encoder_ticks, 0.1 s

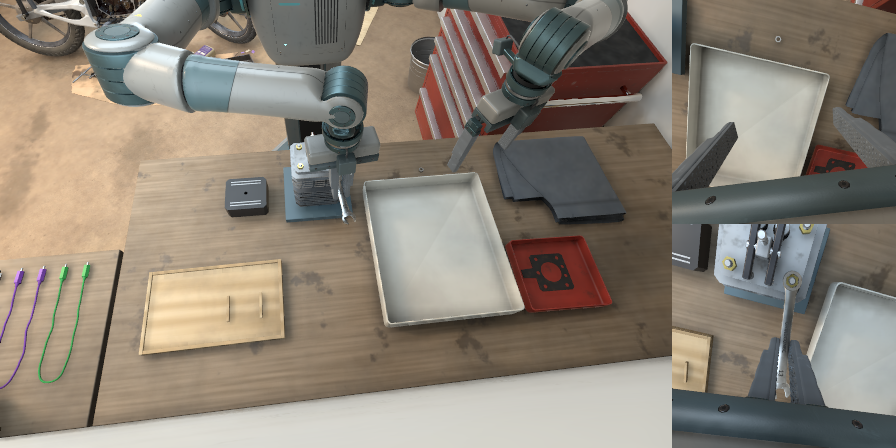R joints 105 13 -94 92 -76 88 -107, 591 26 184, 2 1 -100, -9 100 1, 13. L joints 105 54 -84 105 -77 104 -107, 561 331 238, 0 0 -100, -34 94 0, 128. Torso joints 670. Base. Camera 973 -44 813, -43 7 -90, 12 99 2
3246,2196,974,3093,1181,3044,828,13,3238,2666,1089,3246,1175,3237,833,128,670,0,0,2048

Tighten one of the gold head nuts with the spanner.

3256,2222,961,3113,1187,3043,967,0,3239,2665,1089,3247,1175,3237,834,128,670,0,0,2048
